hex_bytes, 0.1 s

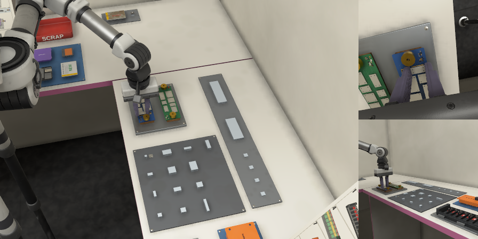R -127 982 968, 0 100 0, -97 0 -24, 23. Base. Camera 1018, 0 73 69, 100 0 0

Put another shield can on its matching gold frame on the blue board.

8037F280C800800800FFF800800800
